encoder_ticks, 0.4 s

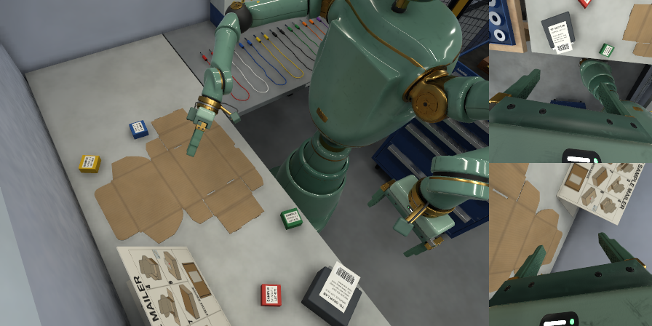R joints 80 22 -85 81 63 -42 -68, 642 15 224, 62 54 -56, 18 61 78, 102. L joints 6 132 -8 110 155 -87 36, 350 449 363, 0 0 -100, 0 -100 0, 110. Torso joints 400. Base. Camera 785 495 945, -31 -45 -84, -89 44 10
2962,2295,1080,2969,2762,1572,1276,102,2117,3549,1961,3297,3810,1055,2453,110,400,0,0,2048

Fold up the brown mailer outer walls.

2962,2295,1080,2970,2761,1572,1277,102,2118,3550,1961,3298,3810,1055,2454,110,400,47,-20,2061
